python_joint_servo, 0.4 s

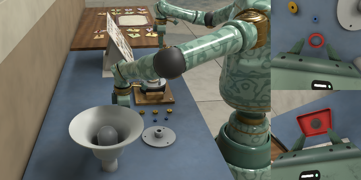R joints 57 41 -37 86 108 -136 55, 536 -340 125, 0 0 -100, -35 94 0, 75. L joints 89 55 -108 93 105 -76 87, 485 332 36, 0 -1 -100, -43 90 -1, 75. Torso joints 311. Base. Camera 86 1215 688, 32 -82 -47, -93 -36 -1
right.servo_j([0.990, 0.722, -0.651, 1.493, 1.881, -2.375, 0.968])
right.gripper.move(0.075)
left.servo_j([1.551, 0.959, -1.880, 1.625, 1.825, -1.333, 1.525])
left.gripper.move(0.075)
torso.move(0.311)
base.move(0.000, 0.000, 0.000)

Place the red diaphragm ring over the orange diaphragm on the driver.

left.servo_j([1.501, 0.936, -1.878, 1.580, 1.791, -1.285, 1.498])
